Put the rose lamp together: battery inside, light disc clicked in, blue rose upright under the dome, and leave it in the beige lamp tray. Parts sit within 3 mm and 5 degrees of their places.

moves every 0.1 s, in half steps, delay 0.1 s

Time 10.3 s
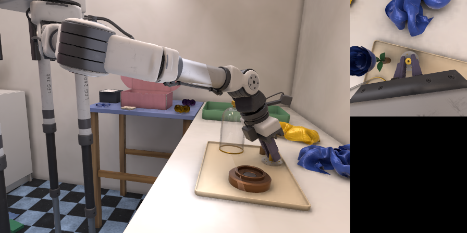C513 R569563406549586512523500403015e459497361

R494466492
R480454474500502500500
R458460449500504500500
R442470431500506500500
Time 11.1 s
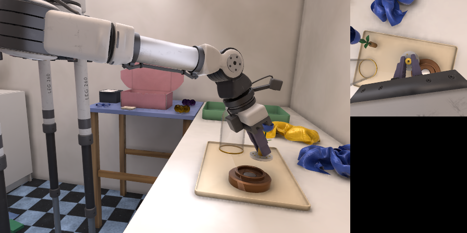C513 R552553386551586509517500402015e439491352

R454506446
R471504467500502500500
R490502485500502500500
hold
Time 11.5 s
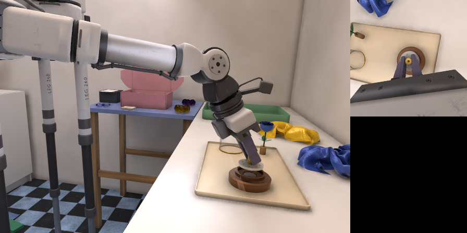C513 R544553376550586507515500401015e427491350

hold
R500500500
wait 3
R500510500
R500518500
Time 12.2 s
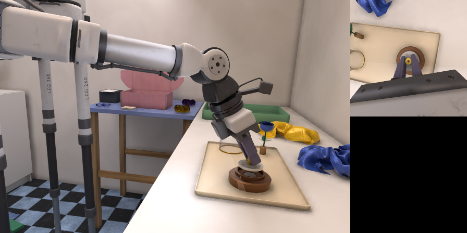C513 R544554376550586507514500401015e427491350

R500524500
R500522500
R502520501
R502518499
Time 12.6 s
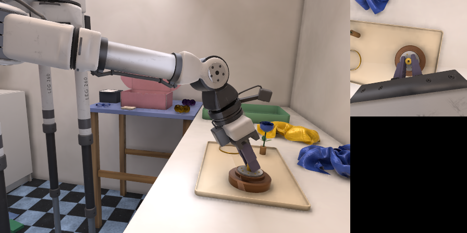C513 R544558376550586507514500401015e427493350

R502524499
R502530499
hold
hold
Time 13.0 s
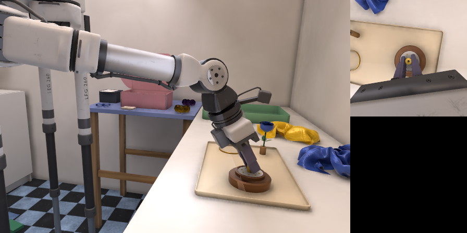C513 R544558376551586507515500401015e427494350

R502520499
R500510500
R500502500
R498496499
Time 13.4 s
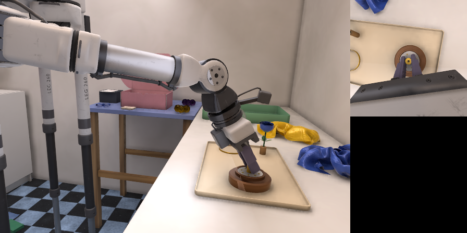C513 R544558376551586507515500401015e427494350

R498494499
hold
hold
hold
hold
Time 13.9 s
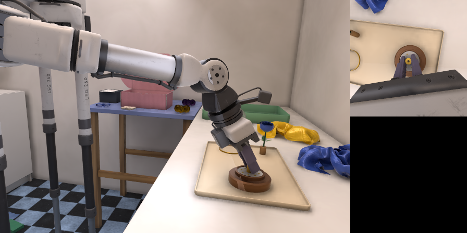C513 R544558376550586507515500401015e427493350

R500498500
R500500500500500500516
R500502500
hold
hold
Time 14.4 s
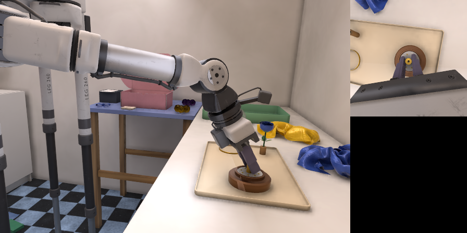C513 R544558376551586507515500401024e427493350

hold
hold
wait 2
R500478500
R502456507499500502527
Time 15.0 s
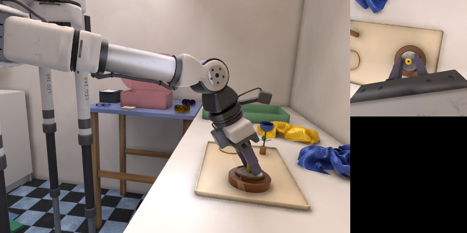C513 R544558376550586507514500401031e427493350

R512446526498496508500
R524448548495494517500
R534452565494492523500
R538452574495492526500
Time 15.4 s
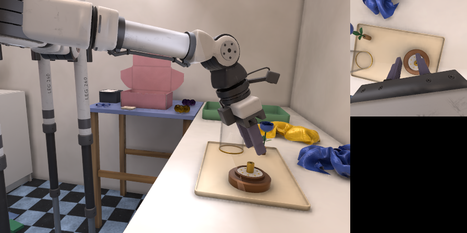C513 R547547382543590507517499402045e433486351

R539458579495492528500
R540462583493490527500
R541472586493490527500
R543482586493492527500
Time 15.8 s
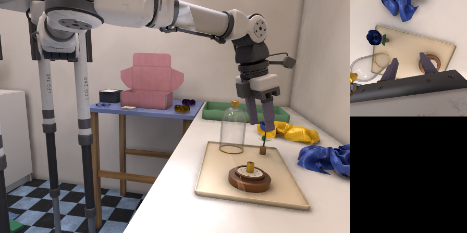C513 R556539399524597505524499403058e455477360

R544490584493492527500
R541494579493492525500
R532498565495494519500
R522500547496496514500
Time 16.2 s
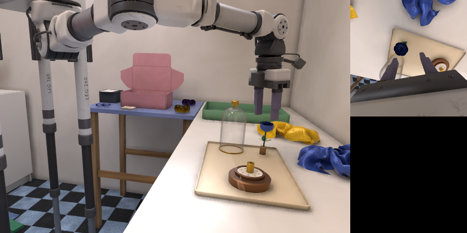C513 R565536417505600501530500405058e477474377

R512500524
R504500507499498502500
hold
hold
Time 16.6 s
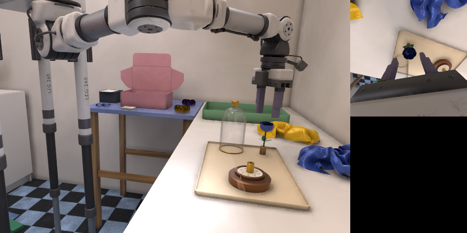C513 R567537421500600500532500405058e484474385

hold
R503514497
R505530495500500500490
R503540495
R501540498
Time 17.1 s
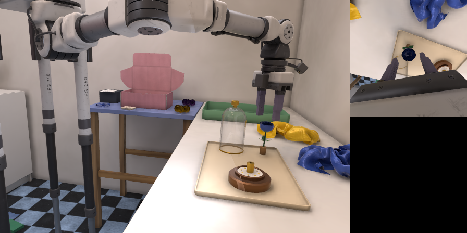C513 R567539421500600500532500405058e484476385

R500534500
R500524500
R500514500
hold
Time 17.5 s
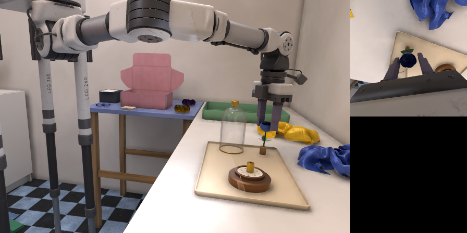C513 R568547420500600500532500405048e485479385

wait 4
R500500500500500500497
R500500500500500500496
hold
hold
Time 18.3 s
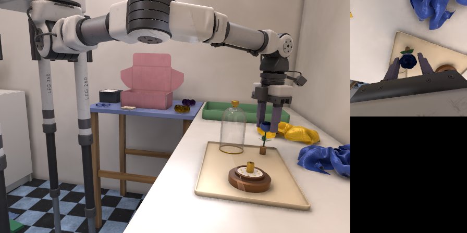C513 R568547420500600500532500405045e485480385

R500500500500500500497
hold
R500500500500500500497
hold
R500486500
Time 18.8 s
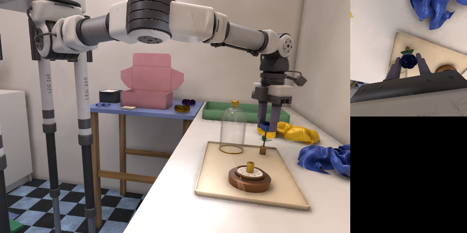C513 R568547420500600500532500405039e485480385

R500462500
R493446488
R480446466500502500496
R467458439500502500509
